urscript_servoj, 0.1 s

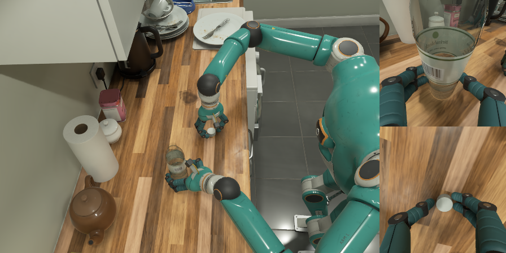R joints 115 47 -76 89 -82 90 -134, 531 -61 17, 0 0 -100, 93 37 0, 33, tips 0 -24 145, 12 24 146, -12 27 146. L joints 69 68 -36 112 -120 43 -68, 631 135 54, 68 -55 -49, -63 -78 0, 58, tips 0 38 145, 12 -37 147, -12 -37 146. Torso joints 399. Camera 456 700 983, 13 -62 -77, -99 -8 -10
servoj([2.0108, 0.8177, -1.3255, 1.5506, -1.4397, 1.5788, -2.3425]) # right
rq_move(188) # right
set_thumb([0.000, -0.024, 0.145]) # right
set_index([0.012, 0.024, 0.146]) # right
set_middle([-0.012, 0.027, 0.146]) # right
servoj([1.2005, 1.1818, -0.6296, 1.9508, -2.0931, 0.7498, -1.1872]) # left
rq_move(138) # left
set_thumb([0.000, 0.038, 0.145]) # left
set_index([0.012, -0.037, 0.147]) # left
set_middle([-0.012, -0.037, 0.146]) # left
set_torso([0.399])

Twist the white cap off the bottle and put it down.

servoj([2.0277, 0.8305, -1.3114, 1.5582, -1.4286, 1.5905, -2.3410]) # right
rq_move(110) # right
set_thumb([0.000, -0.045, 0.145]) # right
set_index([0.012, 0.043, 0.146]) # right
set_middle([-0.012, 0.044, 0.146]) # right
servoj([1.1957, 1.1885, -0.6259, 1.9586, -2.0923, 0.7490, -1.1845]) # left
rq_move(53) # left
set_thumb([0.000, 0.060, 0.144]) # left
set_index([0.012, -0.058, 0.146]) # left
set_middle([-0.012, -0.057, 0.146]) # left
